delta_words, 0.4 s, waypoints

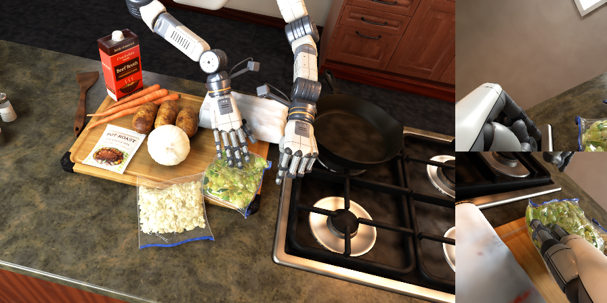R 87 725 684, 15 99 4, 26 0 -96, 29, tips 56 104 74, 26 143 97, 5 153 102, -17 145 98, -40 123 85. L 182 640 492, -19 85 -49, 4 51 86, 0, tips 21 -44 80, 17 -48 125, 6 -44 74, -10 -40 66, -22 -39 59. Camera 741, 7 75 66, 100 -10 0

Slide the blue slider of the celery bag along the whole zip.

R right 12 down 6 away 24 tipaway 3 cw 4 close 15t500500500i500500500m507488510r497495505l500500500 L right 25 up 45 away 40 tipaway 0t500500500i500500500m500500500r500500501l500500501
